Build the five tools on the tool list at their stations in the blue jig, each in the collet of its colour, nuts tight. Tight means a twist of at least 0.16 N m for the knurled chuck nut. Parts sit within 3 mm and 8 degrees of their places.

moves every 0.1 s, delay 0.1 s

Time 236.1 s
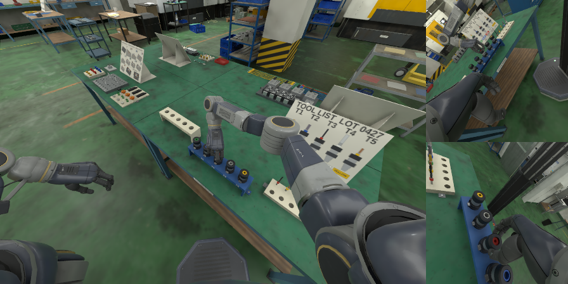C549 R505639351500600500506500400034t515523624i524573626m506572625r490540565l479539558e546574321 L398620300500600500406500467040t515481624i524426625m507426625r490460566l479461560e381595225

R502500499500513500500t504534487r500500497
R502500499500535500500t504532488i498479494m500483494r500500497l500500498
R503500499500550501500t504530490i498481495m500484495l500500498e550513493
R503500499500555501500t504526492i498483496m500486496r500500497l500500498
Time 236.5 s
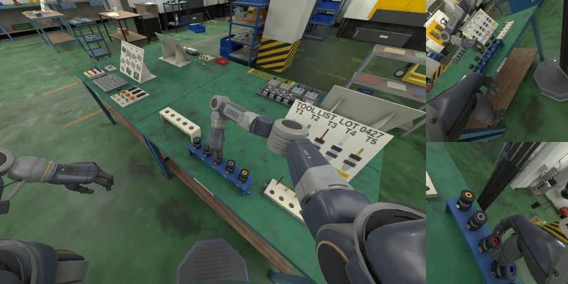C549 R505639351501600500471500404033t514524624i525572625m506572625r490540561l479540556e553576321 L398620300500600500406500467040t515481624i524426625m507426625r490460566l479461560e381595225

R503500499500556500500t504523493i497485496m500488496l500501498e558518480
R502500499500556500500t504521494i497486497m499489497r500501497l500501498
R502500498501555500500t504519495i498487497m499490497l500501498e550516471
R502500498501553500500t504518495r500501498l500501498
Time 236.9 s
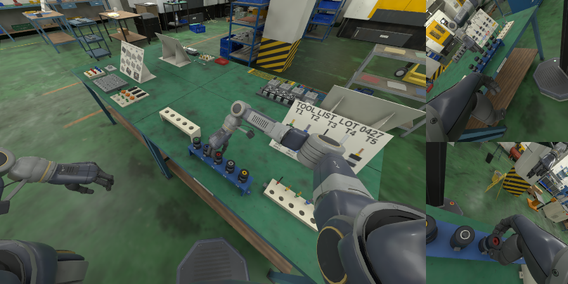C549 R505640351501600500409501458034t514523624i524572626m506572625r490541558l479541553e577584312 L398620300500600500406500467040t515481624i524426625m507426625r490460566l479461560e381595225

R502500499500550501500t503520495m500489497e534506475
R502500499500546501500t504522494i498485497r499501499l500501499
R501500498500543500500t503526493i498484496m500487496r499501499e514514481
R501500498501542500500e502530479
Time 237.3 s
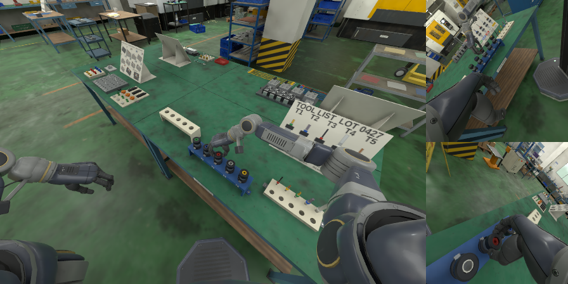C549 R505640351501600499405501531034t515523624i524572626m506572625r490542557l478542551e592587302 L398620300500600500406500467040t515481624i524426625m507426625r490460566l479461560e381595225

R501500498501543500500r500501499
R501500498500544499500t504525492m499488496
R501500498500546499500t504524493
R500500499500549499500
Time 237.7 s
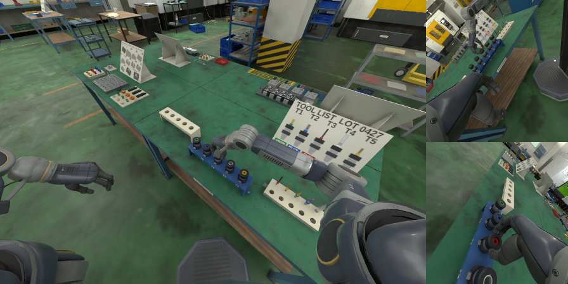C549 R505640351500600499444501583034t515523624i525572626m506571625r490543556l478542551e591598295 L398620300500600500406500467040t515481624i524426625m507426625r490460566l479461560e381595225

R500500499500553499500t503523494i497485497m500489497
R500500499501555499500e453513516
R500500499501556499500e451502521
R500500499500553499500t503522494i498487497m500491497
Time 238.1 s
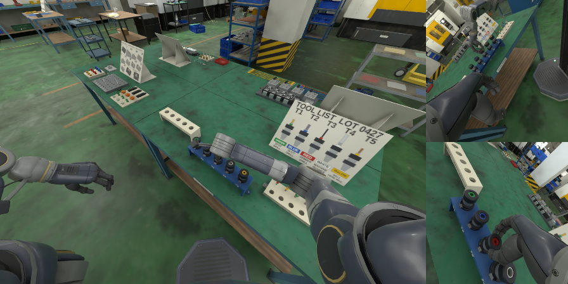C549 R504640351499600499522501598034t515522625i523571626m506571625r490543556l478542551e575606299 L398620301500600500406500467040t515481624i524426625m507426625r490460566l479461560e381595225

R500500499500534499500t503521495i499488497e466499512
R501500498500513499500t504520495i499489497m500493498
Rt504519495
hold
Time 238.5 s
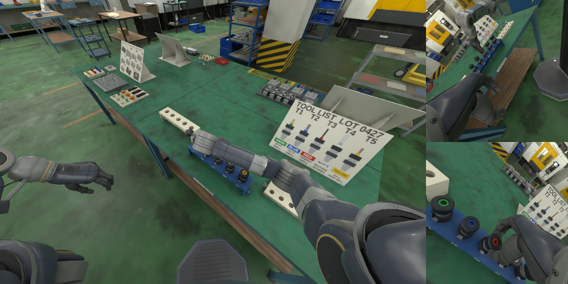C549 R505639351500600500560501580034t515522625i524571626m506571625r490543556l478542551e561606304 L398620300500600500406500467040t515481624i524426625m507426625r490460566l479461560e381595225

Rt502515496i499491498m500494498
R500500499500499500500t501506499i499496499m500498499
Rt500499500i500501500m500501500
R501499499500498500500t500498500i500502500m500502500
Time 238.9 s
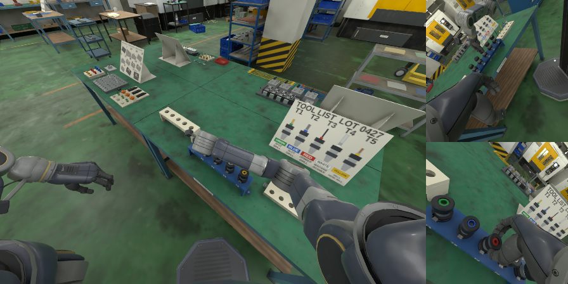C549 R504639351500600500559500581036t515522624i524572626m506572625r490543556l478542551e561605304 L398619300500600500406500467040t515481624i524426625m507426625r490460566l479461560e381595225

R501500499500495500500t500497500i500503500m500503500
R501500499500479500500t500496500i500504500m500504500
R501499499500459500500t500496500m500504500r500498503l500500502e540497489
R503499499500449501500r500498506l501498505
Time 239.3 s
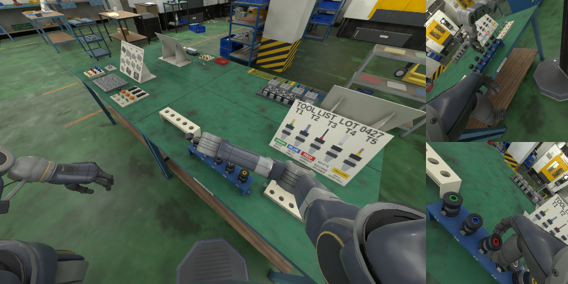C549 R504640351500600499538501593043t515518624i524576626m506576625r490543556l478542551e565606303 L398620300500600500406500467040t515481624i524426625m507426625r490460566l479461560e381595225

R503499499500446501500t500499500m500501500r500499505l501497505e550489484
R502499498500446501500r500500503l501498505
R501499499500449501500r500500502l500500503e537478492
R501499500500453501500t500501500r500500502l500500502
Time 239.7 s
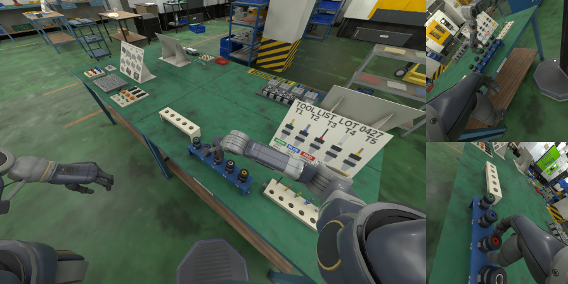C549 R504640350501600499458501591046t515516624i524577626m506577625r490541562l479539557e585601297 L398619300500600500406500467040t515481624i524426625m507426625r490460566l479461560e381595225

R502499500500456501500i500499500r500500502l500500502
R501499500500458501500r500500502
R501499501500460501500r500500502
R501499501500460501500
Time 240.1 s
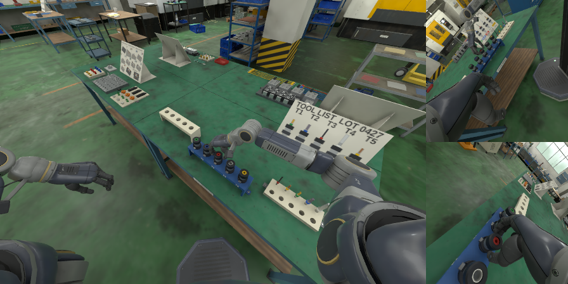C549 R505640351501600500411501545045t515517624i524577626m506577625r490541564l478540559e594591298 L398620300500600500406500467040t515481624i524426625m507426625r490460566l479461560e381595225

R501499500500457501500r500500501
R501499500500452501500r500499501
R500499500500448500500e463488529
R500499499500446500500
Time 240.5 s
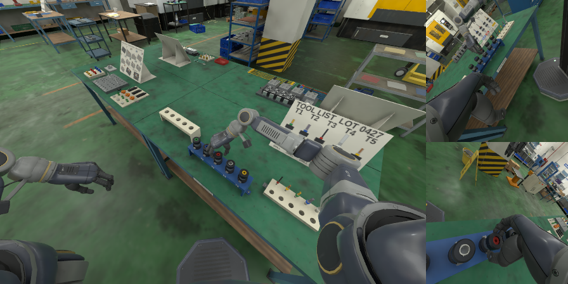C549 R505640351501600500403501478045t515517624i524577626m506577625r490540566l478540559e586589305 L398620300500600500406500467040t515481624i524426625m507426625r490460566l479461560e381595225

R500499499500445500500e448480530
R500499499500445500500
R500499500500445500500
R500500499500444500500e440480512
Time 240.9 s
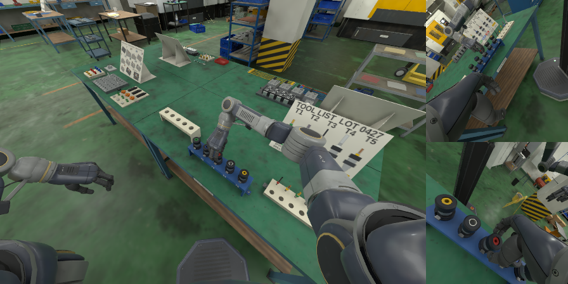C549 R505640351500600500452500412045t515517624i524576626m506577625r490540566l478540559e565581317 L398620300500600500406500467040t515481624i524426625m507426625r490460566l479461560e381595224

R501499499501451499500
R502498499501473499500
R502499499
hold
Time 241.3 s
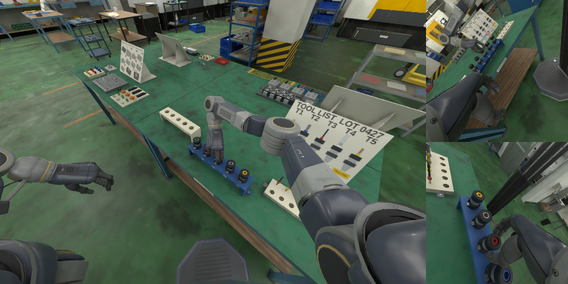C549 R505639351499600500506500400045t515517624i524576626m506577625r490540566l478540559e547575321 L398620300500600500406500467040t515481624i524426625m507426625r490460566l479461560e382595225

hold
hold
Rt500502500i500497500m500499500
Rt500505500i500494500m500495500
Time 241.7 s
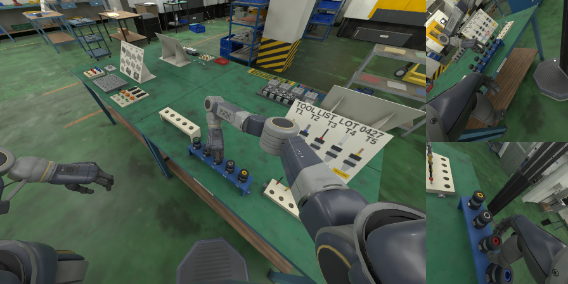C549 R504639351500600500506500400045t515517624i524576626m506577625r490540566l478540559e546575321 L398620300500600500406500467040t515481624i524426625m507426625r490460566l479461560e381595224

Ri500494500
Rt500504500i500499500m500495500
R502500499t500504500m500501500
Rt500502499i499496499m500499499
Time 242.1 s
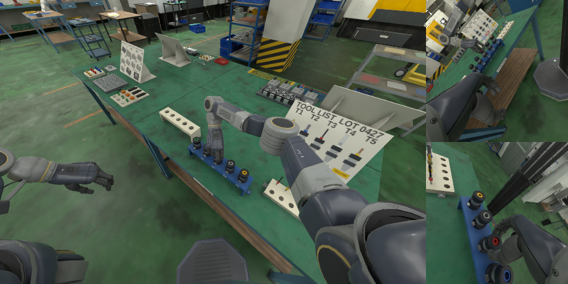C549 R504640351500600500506500400038t515522625i524574626m506574625r490540566l478540559e546575321 L398620300500600500406500467040t515481624i524426625m507426625r490460566l479461560e381595225

Rt501519495i499486497m500490497r500501498l501500499
Rt503531489i498480494m500482494r500500497l501500497
Rt504536486i498478493m500480493
R502499499500516500500t504536486i497478494r500500497
R502500499500539500500t504537485r500500497l500500498
R503500499501552500500t504536486i496479494l500500498e552514492
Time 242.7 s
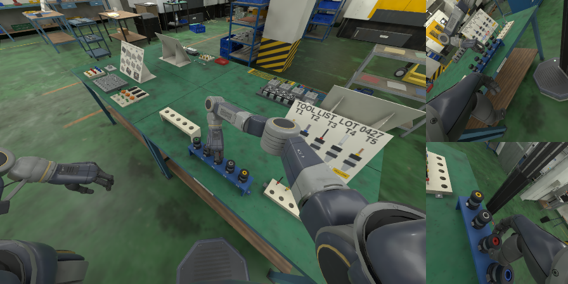C549 R505640351500600500496500400033t515524624i525571625m507572625r490540563l479540557e549576321 L398620300500600500406500467040t515481624i524426625m507426625r490460566l479461560e381595225

R503500499501555500500t504532489i496481495m499484495r500500497l500500498
R502500499500556501500t504527491i497484495m499486495l500501498e556519479
R502500499500556501500t505523493i498486496m499488496r500501497l500501498
R502500499500555500500t504519495i498488497m500490497l500501498e548517470
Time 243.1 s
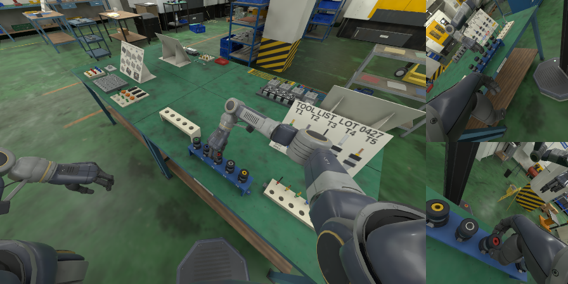C549 R505640351501600500424501435033t514524624i524571626m506572625r490540560l479540554e572583314 L398620300500600500406500467040t515481624i524426625m507426625r490460566l479461560e381595225

R502500499500554500500t504518495m500491497r500501498l500501498
R502500499501551500500t503517496e533507474
R501500498501547501500t502519495r499501499e521513476
R501500498501544501500t502523493i498485496m500489496e506529475
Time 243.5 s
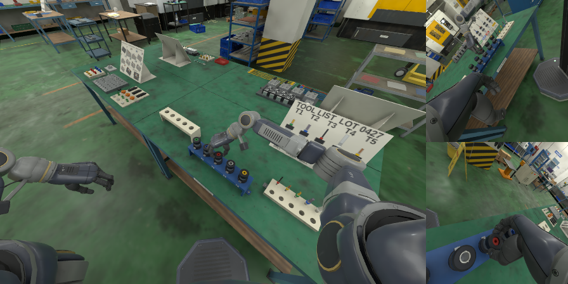C549 R505640351501600499401501511034t516523624i524572625m506572625r490541557l478541552e590589302 L398620300500600500406500467040t515481624i524426625m507426625r490460566l479461560e381595225

R501500499500544500500t503527492i498484496m500487496r500501499e497530480
R501500499500544500500t504528491i497483496r500502499l500500499
R501500499501544499500t504529490m500486495
R500500499500547499500
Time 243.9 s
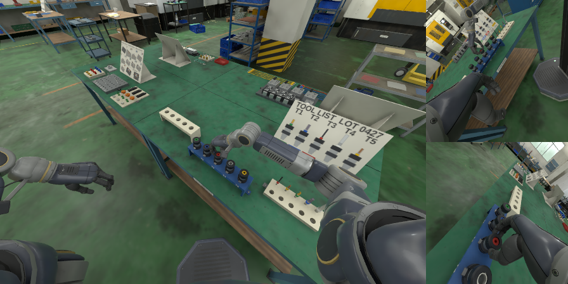C549 R505640351500600499430500571033t515524624i525571625m506572625r490542556l478542551e590600294 L398620300500600500406500467040t515481624i524426625m507426625r490460566l479461560e381595225

R500500499500551500500t503527491m500487496
R501500499501553500500e459514513
R501500500500555499500t503526492i498484496m500488496
R500500500500556499500t502525493e450497524
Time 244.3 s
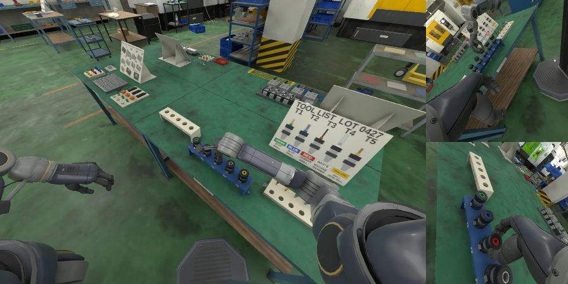C549 R504640351499600500498500600033t516524624i524572626m506572625r490543556l478542551e577608296 L398620301500600500406500467040t515481624i524426625m507426625r490460566l479461560e381595225

R500500499500547499500t502524493i498486496m500490497
R501499499500524499500t502523493
R501499499500506500500t503522494i498488497m500491497
hold
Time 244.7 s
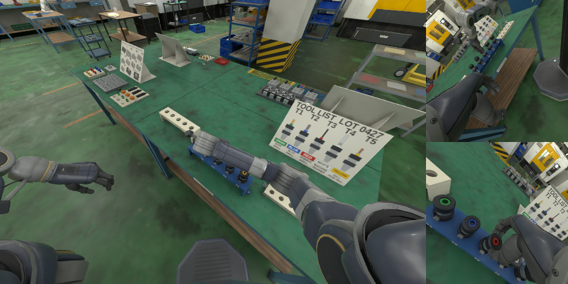C549 R505640351500600500559500581034t515523624i524571625m506572625r490543556l478542551e561608302 L398620300500600500406500467040t515481624i524426625m507426625r490460566l479461560e381595225

R501499499500500500500t503523494i498487497m500490497
R501500499t502514497i499492499m500494499
R501500499500499500500t500502500i500499500m500499500
Rt500499500i500501500m500501500
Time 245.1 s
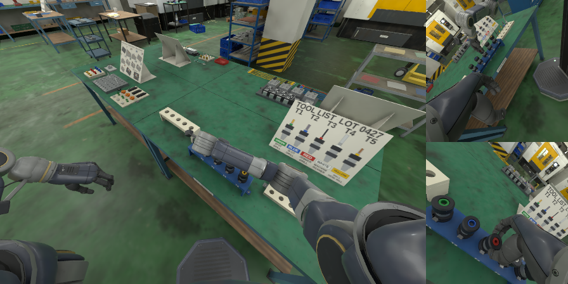C549 R504640351500600500559500581034t515523624i524571626m506572625r490543556l478542551e560608302 L398620300500600500406500467040t515481624i524426625m507426625r490460566l479461560e381595225

R501500499500498500500t500498500i500502500m500503500
R501500499500490500500t500497500i500503500m500504500
R501500499500470500500t500495500i500504500m500505500r500499501l500499501e529499493
R502499499500454500500m500503500r500499502
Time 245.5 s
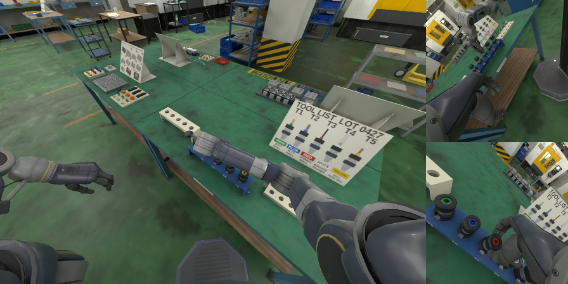C549 R504640351500600500553500585040t515520624i525573626m506575625r490543556l478542551e562608302 L398620300500600500406500467040t515481624i524426625m507426625r490460566l479461560e381595225

R503499499500447500500t500498500i499502500m501500500r500498506l500499504e549494484
R502499498500446501500m501499500r500499504
R502499498500447501500r500497504l501499506e541483489
R501499499500449501500r500499505
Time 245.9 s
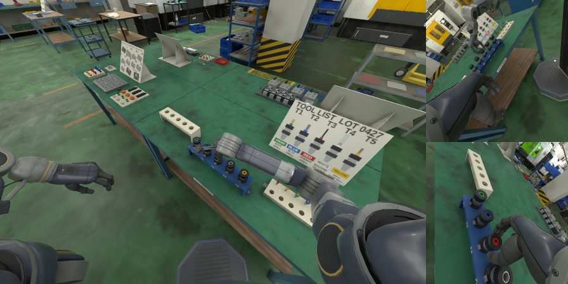C549 R505640351501600499480501598046t515516624i524577626m506577625r490541560l478540554e581606295 L398620300500600500406500467040t515481624i524426625m507426625r490460566l479461560e381595225

R501499500500453501500l501499504
R501499501500456501500
R502498501500458501500
R501498501500458501500r500500501
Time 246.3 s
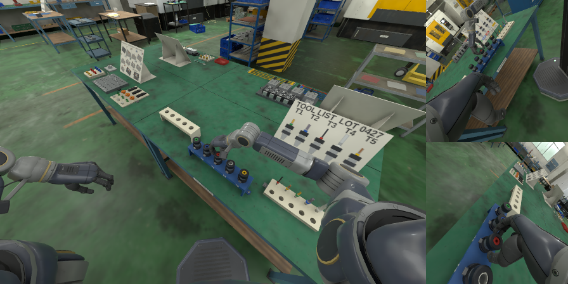C549 R505640351502600500419502559046t515516624i524577626m507577625r490540565l479539559e592596296 L398620301500600500406500467040t515481624i524426625m507426625r490460566l479461560e381595225

R501499500500457501500
R500499500500453501500
R500499500500449501500
R500499500500447500500e460482532
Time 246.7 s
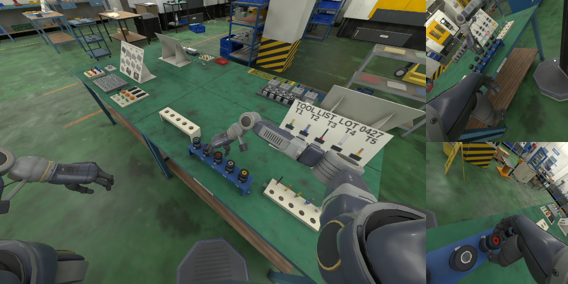C549 R505640351501600500400501495046t515516624i524577626m507577625r490540566l479539559e587591303 L398619300500600500406500467040t515481624i524426625m507426625r490460566l479461560e381595225

R500499499500446500500
R500499499500445500500
R500499499500444500500e441476523
R500499499500444500500
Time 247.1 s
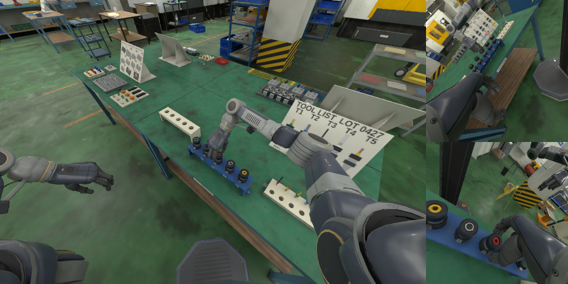C549 R505640351500600500436500423046t515516624i524577626m507577625r490540566l479539559e567583316 L398619300500600500406500467040t515481624i524426625m507426625r490460566l479461560e381595224

R501499499501446500500
R501499499501464499500
R502499500500486499500
hold
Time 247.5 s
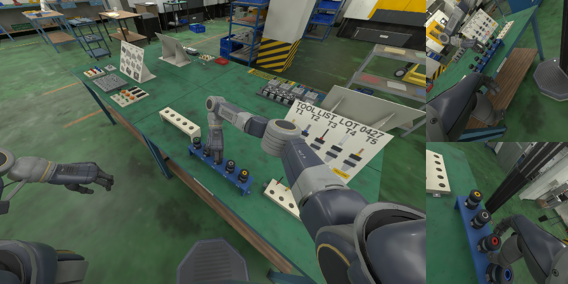C549 R504639351499600500504500400046t515516624i524577626m507577625r490540566l479539559e547576321 L398620300500600500406500467040t515481624i524426625m507426625r490460566l479461560e382595224

R503501499501500499500
hold
hold
Rt500503500i500496500m500498500
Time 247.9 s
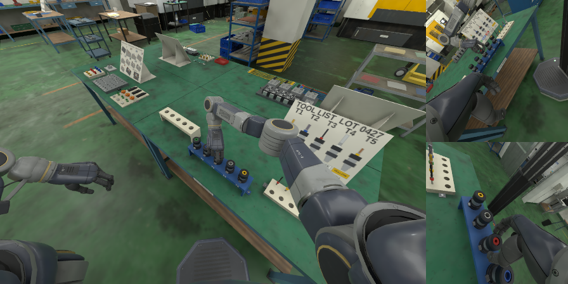C549 R505640351500600500507500400046t515516624i524577626m507577625r490540566l479539559e545576320 L398620300500600500406500467040t515481624i524426625m507426625r490460566l479461560e381595224

Rt500505500i500494500m500495500
Rt500505500i500494500
Rt500505500i500498499m500495500
Rt500504500m500501500
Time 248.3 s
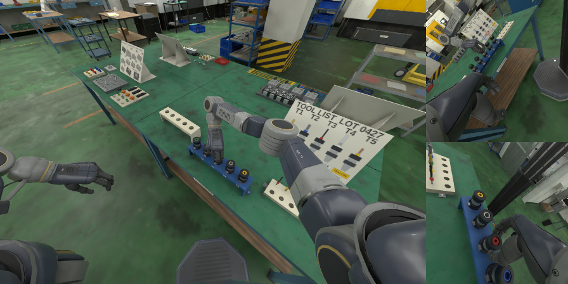C549 R505640351500600500507500400038t515520624i524573626m507574625r490540566l479539559e546576321 L398620300500600500406500467040t515481624i524426625m507426625r490460566l479461560e381595225

Rt501513497i499491498m500493498r500500499
Rt503529491i498482496m499485495r500500497l500501498
Rt505542482i497475493m499477491l501500497
R501499499500502500500t504539483m499479491r500500497l501501497
R501499499500519500500t504538485m499479492r500500497l501501498e514502499
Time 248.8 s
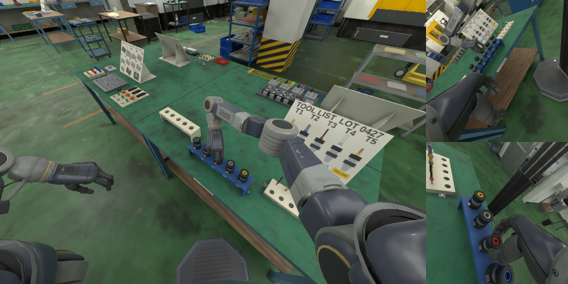C549 R505640351500600500506500400034t516524624i524571625m506572625r490540564l479540557e546576321 L398620300500600500406500467040t515481624i524426625m507426625r490460566l479461560e381595225

R502499499501541500500t503534487i498479494m499481493r500500497l500500498
R502500499501553501500t502531489i498481495m500484494r500500497l500500498e554516491
R502500499500555501500t502526491i498484496m500486495r500500497l500500498
R502500499500555501500t501522494i498486497m500488497l500501498
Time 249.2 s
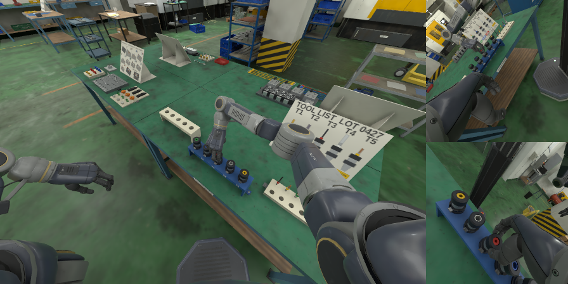C549 R505640351501600501455501410033t515523624i524571625m506572625r490540560l479540555e561580319 L398620300500600500406500467040t515481624i524426625m507426625r490460566l479461560e381595225

R502500500500556500500t502519495i498488497m499490497r500501498l500501498e552520472
R502500500501555500500t502518496i499489498r500501498l500501498
R502500499501554500500t502516496e540514470
R502500500501550501500t502518496r500501499
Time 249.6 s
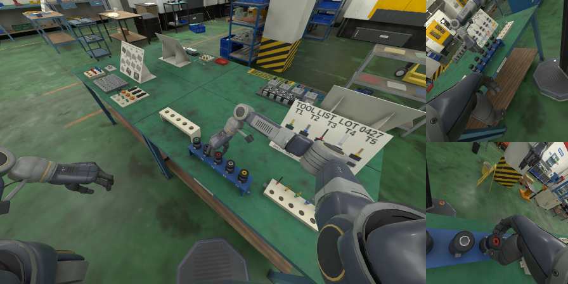C549 R505640351501600500404501474034t515523624i524571625m506572625r490541558l478541552e583589307 L398620300500600500406500467040t515481624i524426625m507426625r490460566l479461560e381595225

R502500499501545501500t503522494i498487497m500488496e518516476
R502500499500544500500t502523493i498486496r499501499e508519479
R501500499500543500500m500487496r499501499
R501500499500542500500
